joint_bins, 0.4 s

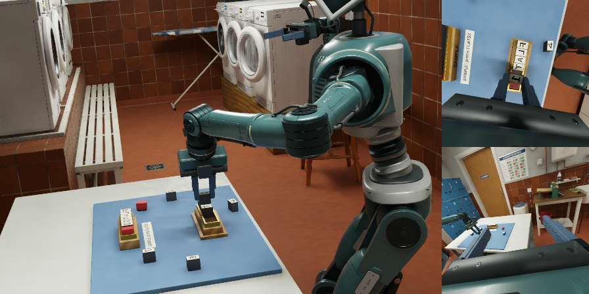R joints 7 44 69 133 -67 89 -6, 294 -355 407, 78 62 -9, 62 -79 0, 110. L joints 72 79 -76 116 -85 73 -33, 400 303 109, 11 -29 -95, -93 -36 0, 27. Torso joints 412. Base. Camera 21 1641 617, 23 -93 -27, -97 -22 -8

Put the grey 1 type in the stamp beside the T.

128 128 128 128 128 128 128 255 120 131 124 133 119 116 135 1 128 128 128 128
